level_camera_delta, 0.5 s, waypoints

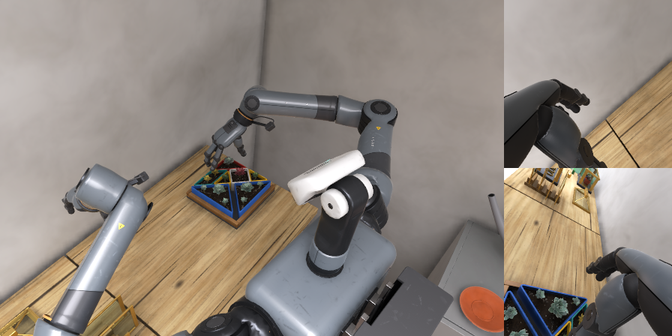R -25 916 947, -1 100 1, -86 0 -51, 96, tips 17 -13 121, 29 105 124, 6 107 125, -13 40 66. L -307 768 587, 1 100 0, 73 -1 -68, 96, tips 17 13 122, 29 -106 123, 6 -107 125, -18 -107 121. Base. Camera 1117, 4 71 70, 100 -6 0

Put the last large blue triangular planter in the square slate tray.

R556484560499500499500t500499500i500500500m500500500r500500501 L500500501501500501500 B500500500
